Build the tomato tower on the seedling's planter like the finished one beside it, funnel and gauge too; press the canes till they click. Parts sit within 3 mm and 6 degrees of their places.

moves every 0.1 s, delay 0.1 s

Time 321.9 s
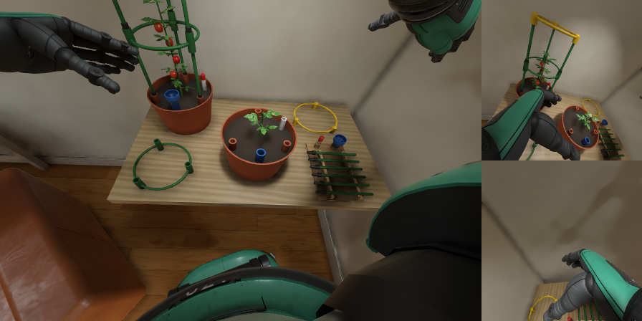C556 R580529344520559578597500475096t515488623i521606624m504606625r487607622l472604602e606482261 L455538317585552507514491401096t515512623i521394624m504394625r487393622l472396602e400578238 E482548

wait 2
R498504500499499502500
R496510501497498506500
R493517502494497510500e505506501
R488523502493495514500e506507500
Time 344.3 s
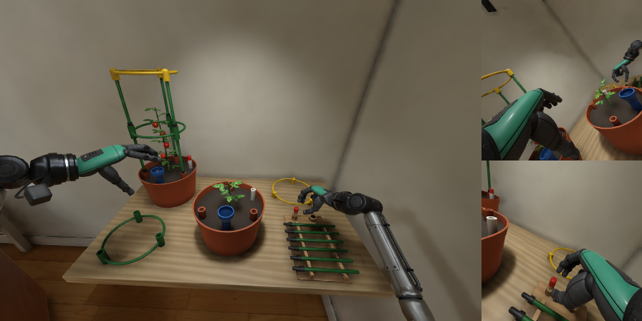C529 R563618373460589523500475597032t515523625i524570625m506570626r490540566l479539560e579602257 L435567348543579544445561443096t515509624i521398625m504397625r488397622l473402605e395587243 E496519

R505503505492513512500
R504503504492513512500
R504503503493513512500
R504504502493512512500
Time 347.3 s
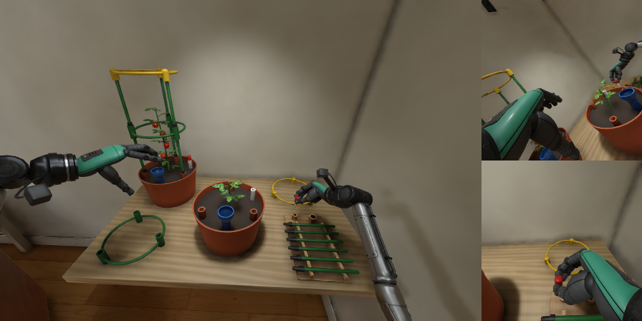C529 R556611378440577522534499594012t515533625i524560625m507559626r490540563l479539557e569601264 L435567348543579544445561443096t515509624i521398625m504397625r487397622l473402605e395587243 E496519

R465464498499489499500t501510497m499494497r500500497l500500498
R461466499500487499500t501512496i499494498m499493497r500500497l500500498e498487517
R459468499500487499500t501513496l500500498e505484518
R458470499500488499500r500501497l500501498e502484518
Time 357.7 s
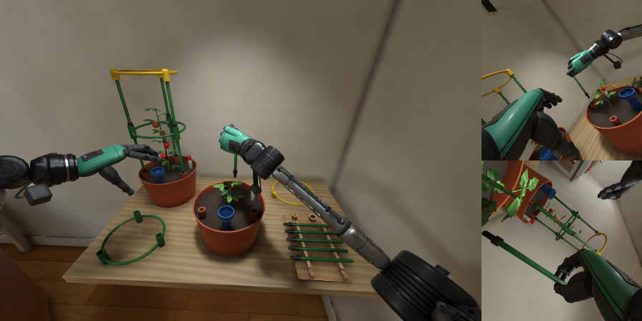C529 R494555388513500599401499513006t515537624i524558625m507557626r490542556l478542551e571580284 L435567348543579544445561443096t515509624i521398625m504397625r488397622l473402605e395587243 E496519

R494510499
R499506499
R500502499
hold
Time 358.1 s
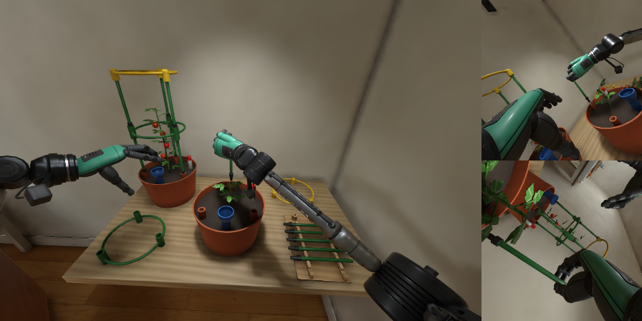C529 R492558387513499599401500513006t515537624i524558625m507557626r490542556l478542551e570582284 L435567348543579544445561443096t515509624i521398625m504397625r488397622l473402605e395587243 E496519

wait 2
R501501498
R501504496
R501506497
R501507499499500500500
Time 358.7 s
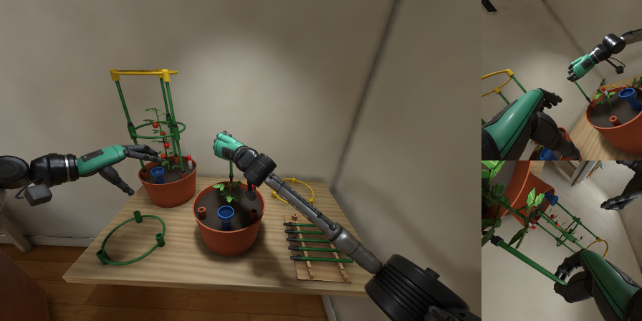C529 R493559386513499599401500513006t515537624i524558625m507557626r490542556l478542551e570583283 L435567348543579544445561443096t515509624i521398625m504397625r488397622l473402605e395587243 E496519

R500507500
R500506500
R500503499
hold
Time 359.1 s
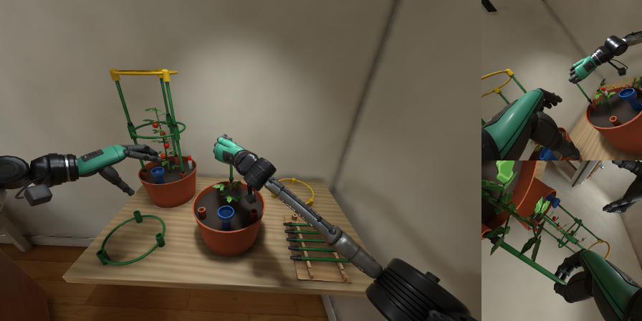C529 R493562386513501599401500513006t515537624i524558625m507557626r490542556l478542551e570584282 L435567348543579544445561443096t515509624i521398625m504397625r488397622l473402605e395587243 E496519

hold
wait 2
R500503500
R500506500t501510497i499496499m499495498r500501499
R500507500t500503499i500499499m500498499r500501500
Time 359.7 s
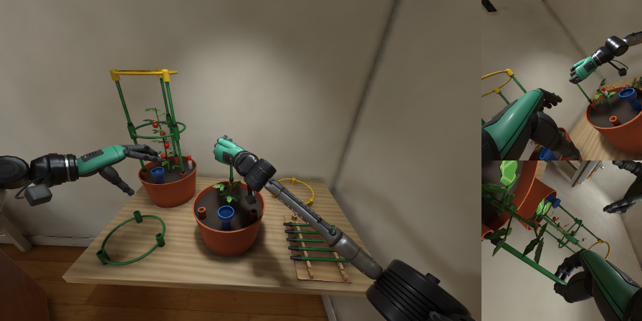C529 R493563386513500599401500513006t515537624i524558625m507557626r490542556l478542551e570585282 L435567348543579544445561443096t515509624i521398625m504397625r488397622l473402605e395587243 E496519

R500506500t500499500i500501500m500501500r500499500
Rt500499500i500501500m500501500r500499500
R500501498t500498500i500502500m500502500 L501499501
R499500491t500498500i500503500m500502500 L506498504500499500500
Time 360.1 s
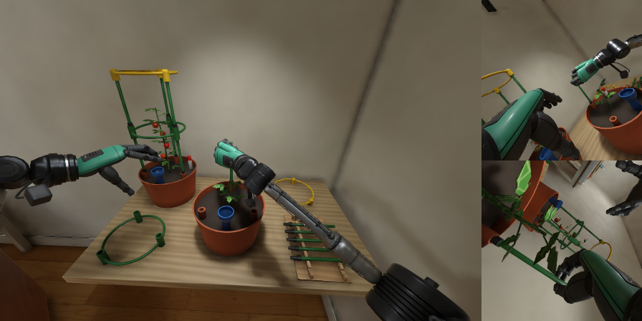C529 R493565386513500599401500513009t515535625i524559625m507559626r490542556l478542551e570586281 L435567348543579544445561443096t515509624i521398625m504397625r488397622l473402605e395587243 E496519

R499500484t500494500i500506500m500506500r500500502l500499501 L512496509500498500500
R500499477t500493500i500506501m500507500r500499504l500499503 L522492518499497500500
R503499472499501502500t500498499i500501500m500502499r500501505l500499503 L532490525498495501500
R513501471498503506500t500499500i500499500m500501499r500499506l501499506 L539489529498492501500
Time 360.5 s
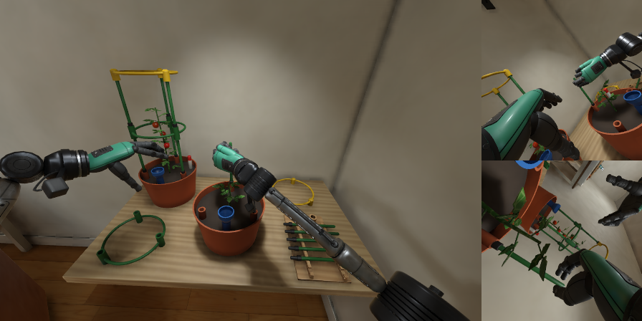C529 R493565379513500599401500513021t515529625i524565626m507565626r490541559l478541552e573590277 L442565354541580545447560440096t515509624i521398625m504397625r487397622l473402605e398585251 E496519

R524503472496505510500t500501500i500499500l501500504 L542490531498489502500
R534506475495506514500r500498503 L543491532497486502500
R540510478494507516500r500500502l500500502 L544492531496485502500
R543514480494508516500r500500502 L545495530497486502500
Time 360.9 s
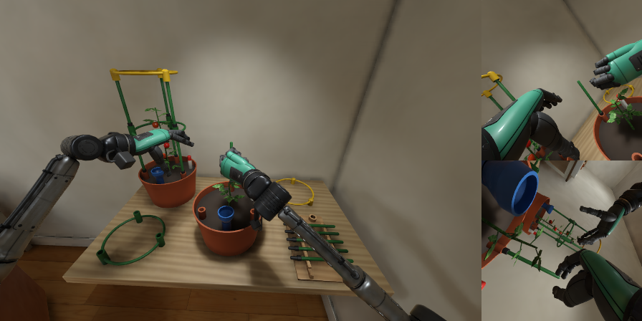C529 R504567367519509598403484520020t515529624i524564626m507565625r490540564l479540557e579599264 L459561367531583546457556429096t515509624i521398625m504397625r487397622l473402605e408581265 E496519

R543516482494508517500 L546498530497487503500
R542519483494508517500r500500501l500499501 L546501529497489502500
R542521483494508517500 L546504528498490502500
R542524483494508517500 L547508526499492502500e539486520
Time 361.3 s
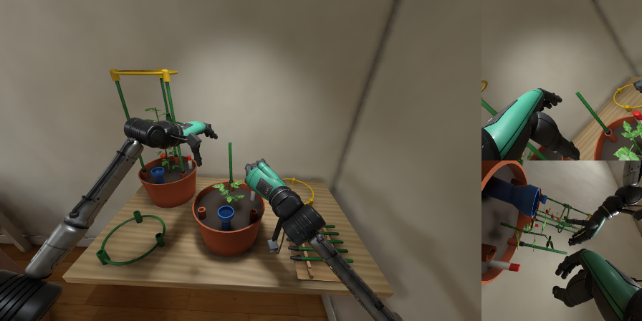C529 R523575359525524594413463533020t515529624i524564626m507565625r490540566l478539559e583605245 L478561380520586546468550420096t515509624i521398625m504397625r487397622l473402605e425576278 E496519

R542526483494508517500l501500501 L547511525499493501500e531479519
R542527483494508516500 L542516522499494501500e527479515
R541529482494508516500 L535521519499495501500e528487509
R541530482493508517500 L523524512500497500500e521499503
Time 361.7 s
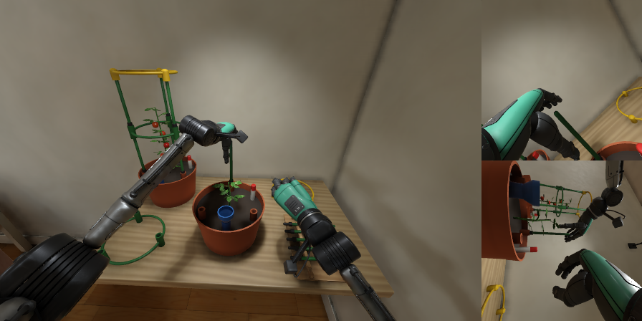C529 R541587351527539588428447545020t515529624i524564626m507565625r490540566l479539560e584608226 L497567391514588546475548416096t515509624i521398625m504397625r487397622l473402605e439567285 E496519

R540532481493508517500 L511527505e510508498
R539532481494508517500 L503526501e503511495
R539533481494508517500 L500523500e501510495
R539533480494508516500 L500518500e500507496
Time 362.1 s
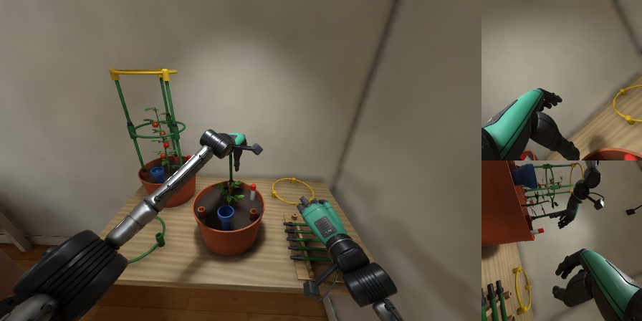C529 R558601342524554581449436558020t515529624i524564626m507565625r490540566l479539560e583607209 L501577393513588546477548416096t515509624i521398625m504397625r487397622l473402605e441571283 E496519

R537533480493508516500 L499521500
R535532482493507516500 L499521502
R534532483493507516500 L498520503
R531529484493508516500 L498515502
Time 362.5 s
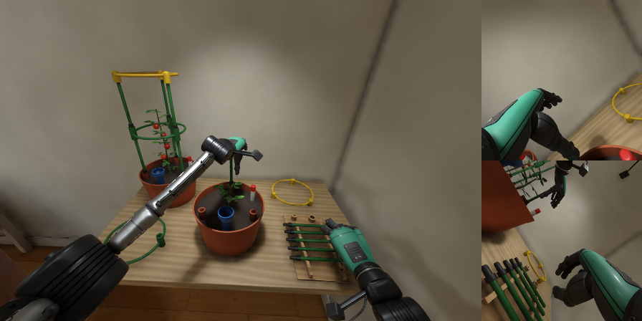C529 R574616334517566573472432568020t515529624i524564626m507565625r490540566l479539560e583603198 L502578394512588546475548416096t515509624i521398625m504397625r487397622l473402605e442570285 E496519

R528525484494508516500 L498508500
R523521487494507515500 L498497501
R518517491495506513500 L499487501
R511511494496504509500 L499483501
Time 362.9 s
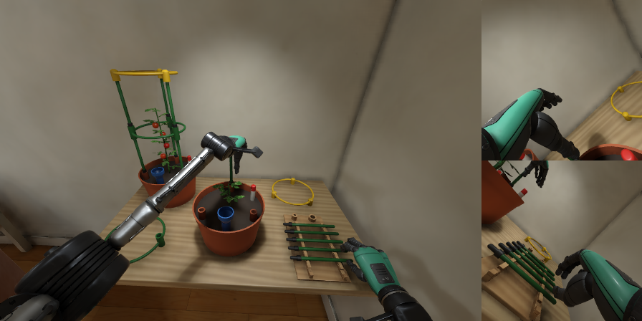C529 R584626327509575566493434575020t515529624i524564626m507565625r490540566l479539560e584600193 L501577393512589544475546414096t515509624i521398625m504397625r487397622l473402605e442569284 E496519

R505505497498503505500 L499486500
R502502499499501502500
hold
R500500500 L500500500
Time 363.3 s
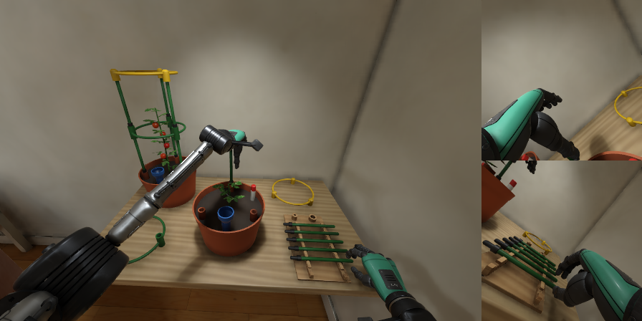C529 R587629325504578563503437578020t515529624i524564626m507565625r490540566l479539560e585600192 L501572393513588546477548415096t515509624i521398625m504397625r487397622l473402605e442568285 E496519

hold
hold
hold
R500504503
R500509507500501501500
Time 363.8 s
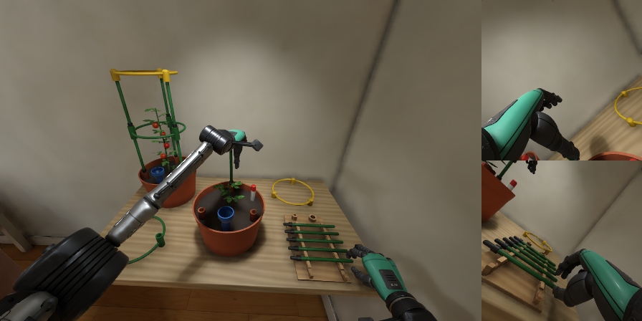C529 R587629325504578563502437578020t515529624i524564626m507565625r490540566l479539560e584600192 L501572393513588546477548415096t515509624i521398625m504397625r487397622l473402605e442568285 E496519

R500514511
R500517513t500503500i500496500m500498500
R500513511t500505500i500494500m500496500
R500508506t500505500i500494500m500496500
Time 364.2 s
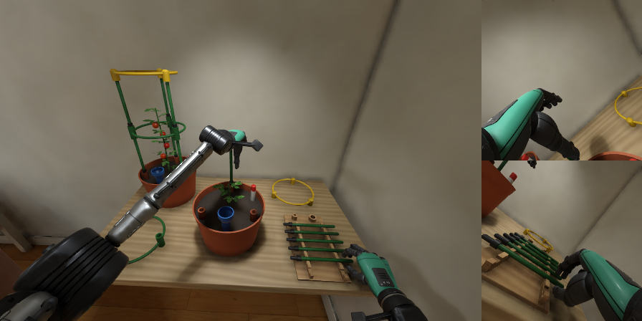C529 R587636330504578563504437578018t515531624i524563626m507564625r490540566l479539560e583603198 L501572393513588546477548415096t515509624i521398625m504397625r487397622l473402605e442568284 E496519

R500504502t500505500i500494500m500495500
R500501501t500504500i500494499m500495500
Rt500502500i499499499
Ri499497499m499500500
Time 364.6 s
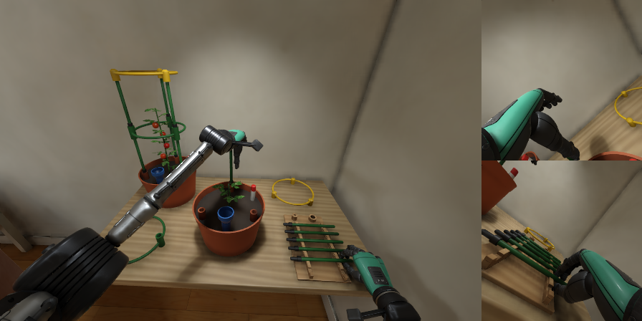C529 R587637331504578563504437577008t515535625i525558626m507559625r490540566l479539560e583604199 L501572393513588546477548415096t515509624i521398625m504397625r487397622l473402605e442568285 E496519

R500500499t501506498i499495499m499499499r500500499l500500499 L499500500
R500493499t501511496i499492498m499496498r500500497l500500497 L494496498
R500484500t501513495i498491497m500494497 L487492496500501500500
R497474501501499499500r500500497 L476486491501503500500
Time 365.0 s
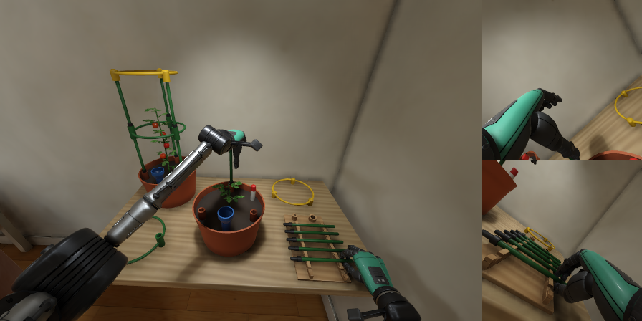C529 R587635331504578563504437578007t515536624i524557626m506559625r490540564l479539558e583603198 L499571392513588546477548415096t515509624i521398625m504397625r487397622l473402605e439569284 E496519

R491470501501498497500r500500497l501501498 L464483486501504499500
R478472501503497494500t502513496l501501498 L457485481502506499500
R466476502505495491500r500500497l501501498 L455489476502508498500e453509482
R456481502506494489500r500500497l500500498 L455495472502510498500
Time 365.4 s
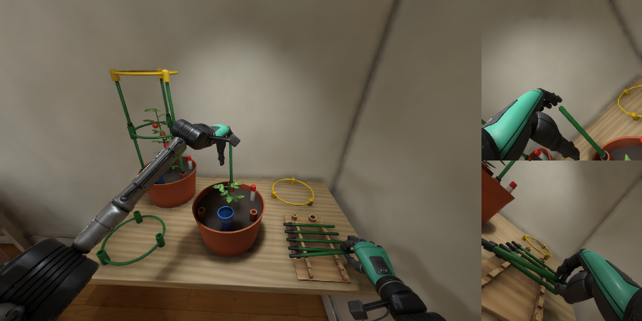C529 R580624331507575565497435576006t514536624i524557626m507558625r490540561l479540555e581604197 L484565386518586547471550419096t515509624i521398625m504397625r487397622l473402605e422573279 E496519

R449485500506493487500 L456499470503511498500
R446487498507492486500r500501497l500500498 L457501468503512498500
R447487497508491486500 L457502467503513498500
R447486496508492486500 L457503467503513498500
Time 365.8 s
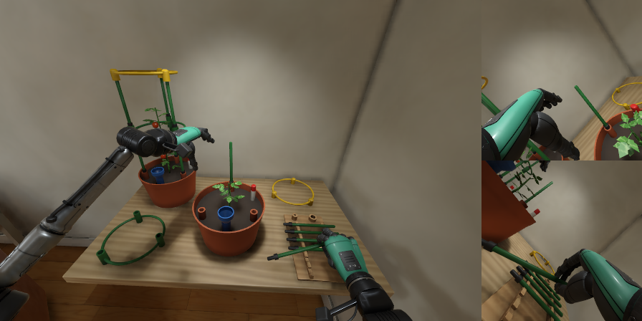C529 R559617331514567573475431568006t514536624i524557626m507558625r490540558l479540553e569607196 L466564372527584548460555427096t515509624i521398625m504397625r487397622l473402605e403576265 E496519

R447486495507492486500r500501499l500501499 L457503467503512498500
R448484494507492486500 L458503467503511498500
R450482494507491486500 L459503468502510498500
R451480493507491486500r499501499l500501499 L461503470501508498500
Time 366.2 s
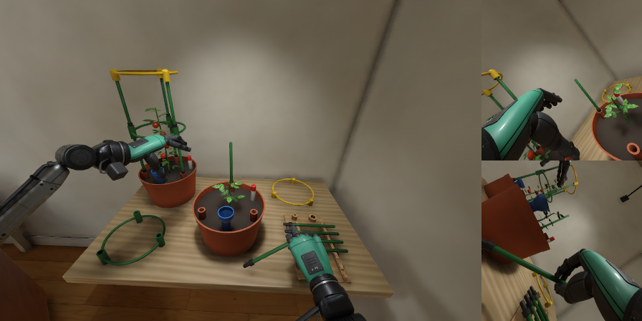C529 R536610330518555582453432556006t514536624i524557626m507558625r490541557l478541552e560608196 L448566358537580547450560438096t515509624i521398625m504397625r487397622l473402605e390576248 E496519

R452478493507491486500 L465503473501506499500
R453474494507492486500 L475503481501504499500
R454472495507492486500 L485502488
R457470496507491486500
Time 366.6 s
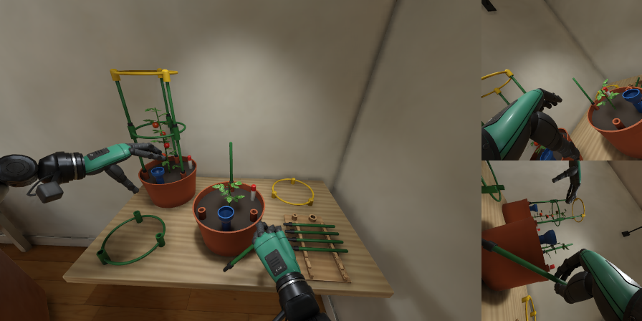C529 R515599327518542589432439542006t514536624i524557626m507558625r490542556l478542551e556610200 L435567348542578545446562443096t515509624i521398625m504397625r487397622l473402605e385576238 E496519

R459468497507491486500 L498500499
R460466499507491486500e515510546
R462464501507491486500e523508565
R465463505507491485500e525501579
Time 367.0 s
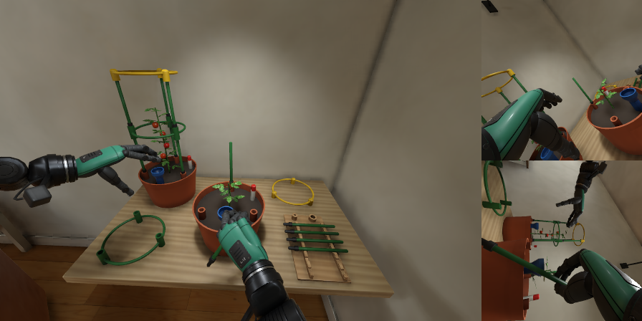C529 R497584326514528595416452527006t514536624i524557626m507558625r490542556l478542551e562614219 L434567347542579545446562443096t515509624i521398625m504397625r487397622l473402605e385576238 E496519

R468462509507491485500e514494578
R470461514507491485500e502487572
R472462518507491485500
R475463524508491485500
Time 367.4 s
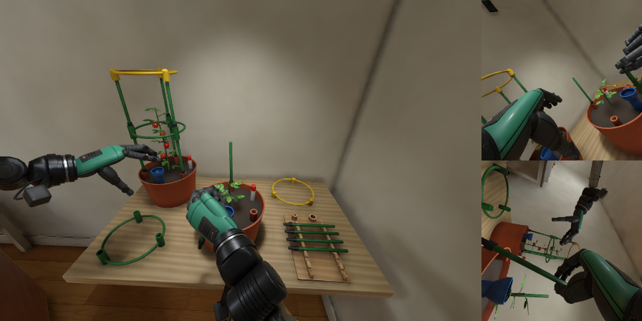C529 R482567331508515599405471512006t514536624i524557626m507558625r490542556l478542551e563609251 L434567347542579545446562443096t515509624i521398625m504397625r487397622l473402605e385576238 E496519

R478467529507491485500
R482475533506491486500
R486483534506492488500
R491496528505494491500
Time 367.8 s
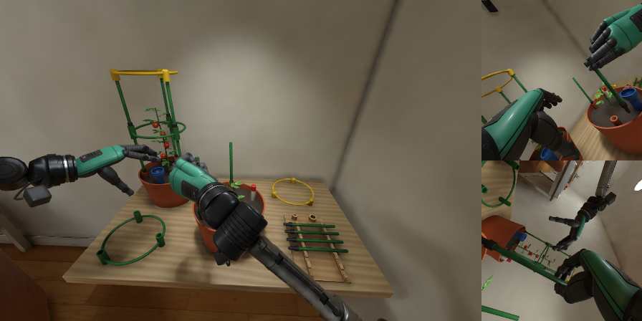C529 R473554344498503600400493498006t514536624i524557626m507558625r490542556l478542551e564595273 L434567347542579545446562443096t515509624i521398625m504397625r487397622l473402605e385576237 E496519

R495507520503496494500
R498512511501497497500
R500511504
R500507500
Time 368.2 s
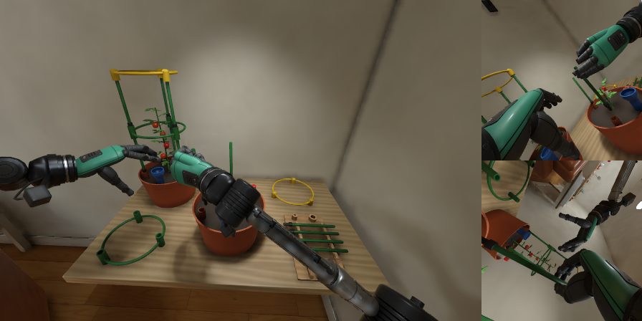C529 R470556351492500600400501492006t514536624i524557626m507558625r490542556l478542551e566593275 L434567347542579545446562443096t515509624i521398625m504397625r487397622l473402605e385576238 E496519

hold
hold
hold
hold
R499500500500500502500
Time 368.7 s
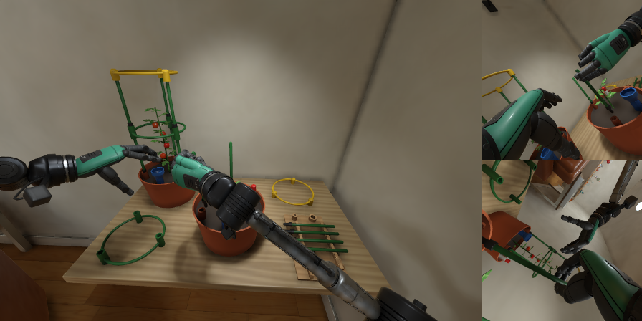C529 R470558351492500600400501492006t514536624i524557626m507558625r490542556l478542551e566593275 L434567347542579545446562443096t515509624i521398625m504397625r487397622l473402605e385576238 E496519

R498501500499500504500
R497502500499500504500
R497502500499500504500t503513496m499494498r500501500
R498505500
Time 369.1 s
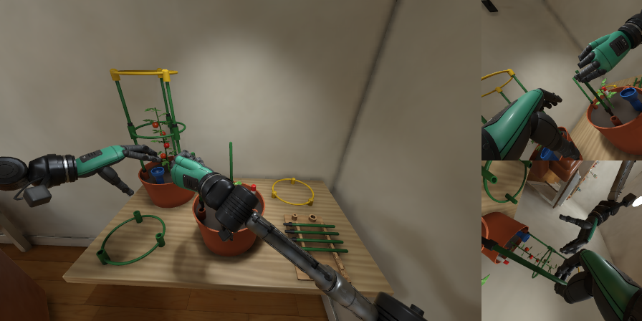C529 R469559351492501600400495492006t514536624i524557626m506558625r490542556l478542551e564595273 L434567347542579545446562443096t515509624i521398625m504397625r487397622l473402605e385576238 E496519

R500507500
R501507499
R500506499
R500506500
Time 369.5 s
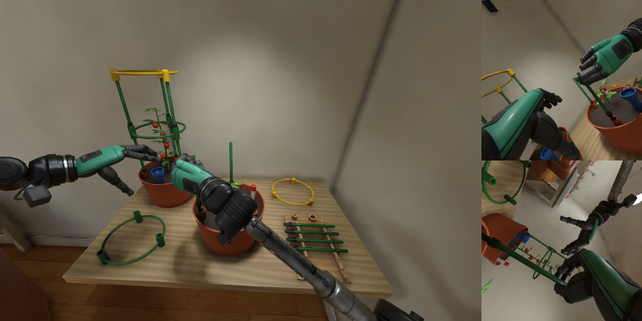C529 R469561351492500600401494492006t514536624i523557626m506558625r490543556l478542551e564596272 L434567347542579545446562443096t515509624i521398625m504397625r487397622l473402605e385576238 E496519

R500505501
hold
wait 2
R500499501
R500494501
